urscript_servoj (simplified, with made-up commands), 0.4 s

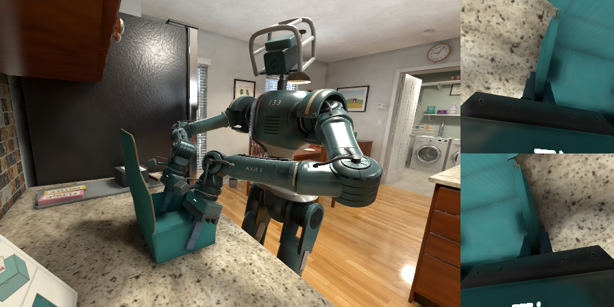R joints 72 24 -90 99 51 -79 77, 498 -52 942, 38 1 -93, 2 -100 0, 9. L joints 60 44 -76 108 48 -80 65, 497 178 944, 38 2 -92, 2 -100 -1, 9. Torso joints 483. Base. Camera 672 625 1266, -54 -82 -19, -84 54 3
right: servoj([1.2482, 0.4222, -1.5723, 1.7202, 0.8822, -1.3822, 1.3442])
right: rq_move(233)
left: servoj([1.0553, 0.7629, -1.3292, 1.8768, 0.8307, -1.3931, 1.1269])
left: rq_move(234)
set_torso([0.483])
set_base([0.000, 0.000, 0.0000])

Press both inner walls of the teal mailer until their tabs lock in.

right: servoj([1.2195, 0.4183, -1.5848, 1.6905, 0.8612, -1.3475, 1.3392])
right: rq_move(236)
left: servoj([1.0315, 0.7484, -1.3485, 1.8415, 0.8018, -1.3720, 1.1217])
left: rq_move(236)
set_torso([0.482])
set_base([0.000, 0.000, 0.0003])
